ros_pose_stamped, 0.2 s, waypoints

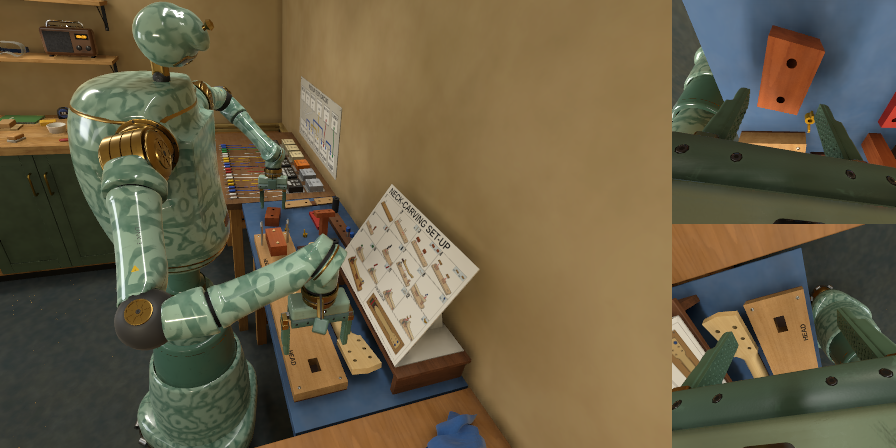R 378 -424 1059, 0 0 -100, -98 -18 0, 110. L 262 386 937, 0 -20 -98, 100 -4 0, 73. Base. Camera 315 -943 1656, 13 85 -51, 99 -11 8
right_pose: {position: {x: 0.3778, y: -0.4243, z: 1.0592}, orientation: {x: 0.767, y: -0.642, z: 0.000, w: 0.003}}
right_gripper: {position: 0.1100}
left_pose: {position: {x: 0.2622, y: 0.3856, z: 0.9368}, orientation: {x: 0.719, y: 0.687, z: -0.071, w: 0.071}}
left_gripper: {position: 0.0725}
base: {forward: 0.0000, left: 0.0000, turn_left: 0.000}

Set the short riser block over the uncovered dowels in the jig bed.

right_pose: {position: {x: 0.3779, y: -0.4248, z: 1.0591}, orientation: {x: 0.767, y: -0.642, z: 0.000, w: 0.003}}
left_pose: {position: {x: 0.2613, y: 0.3973, z: 0.9254}, orientation: {x: 0.726, y: 0.680, z: -0.075, w: 0.073}}
base: {forward: 0.0000, left: 0.0001, turn_left: 0.000}
